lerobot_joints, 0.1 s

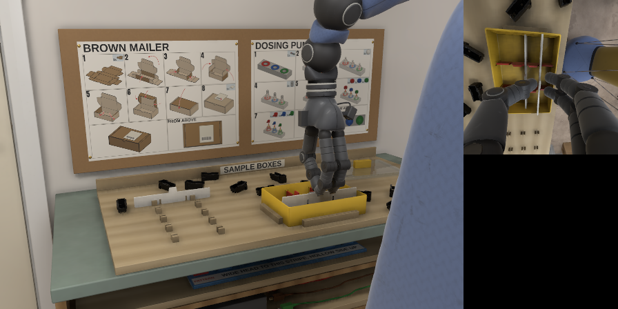R joints 134 29 -121 128 -60 30 9, 562 -95 85, -8 1 -100, -99 8 8, 13, tips 0 -18 177, 15 17 178, -15 17 178. Torso joints 482. Base. Camera -125 426 364, 88 -41 -25, -42 -91 -1
{"j1.pos": 133.9, "j2.pos": 29.4, "j3.pos": -120.9, "j4.pos": 127.8, "j5.pos": -60.3, "j6.pos": 29.9, "j7.pos": 9.4, "grip.pos": 8, "thumb_x.pos": 0.0, "thumb_y.pos": -18.2, "thumb_z.pos": 176.5, "index_x.pos": 15.2, "index_y.pos": 17.0, "index_z.pos": 177.7, "middle_x.pos": -15.2, "middle_y.pos": 17.2, "middle_z.pos": 178.4, "t1.pos": 482.0, "forward.pos": 0.0, "left.pos": 0.0, "turn_left.pos": 0.0}

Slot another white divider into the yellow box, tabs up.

{"j1.pos": 134.3, "j2.pos": 29.5, "j3.pos": -120.7, "j4.pos": 127.7, "j5.pos": -60.6, "j6.pos": 30.5, "j7.pos": 9.3, "grip.pos": 15, "thumb_x.pos": 0.0, "thumb_y.pos": -25.2, "thumb_z.pos": 176.5, "index_x.pos": 15.2, "index_y.pos": 24.0, "index_z.pos": 177.7, "middle_x.pos": -15.2, "middle_y.pos": 24.2, "middle_z.pos": 178.4, "t1.pos": 482.1, "forward.pos": -0.1, "left.pos": 0.2, "turn_left.pos": 0.0}
